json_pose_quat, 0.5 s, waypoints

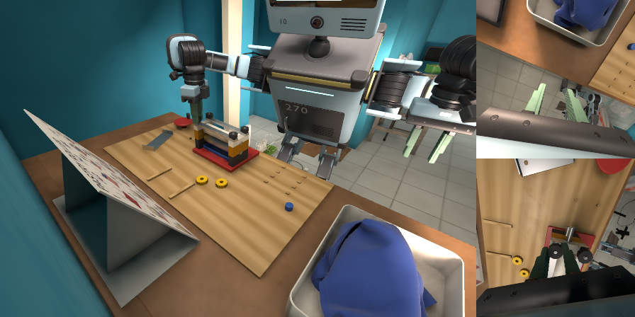R 440 -303 147, 0 0 -100, -96 -27 0, 25. L 399 333 196, 0 0 -100, 2 -100 0, 39. Base. Camera 999 197 470, -72 -42 -55, -52 85 2
{"right": {"position": [0.440, -0.303, 0.147], "rotation": [0.000, -0.797, 0.605, 0.001], "gripper": 0.025}, "left": {"position": [0.399, 0.333, 0.196], "rotation": [0.001, -1.000, -0.009, 0.002], "gripper": 0.039}, "base": [0.000, 0.000, 0.000]}

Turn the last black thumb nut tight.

{"right": {"rotation": [0.001, -0.594, 0.805, 0.001], "gripper": 0.016}}
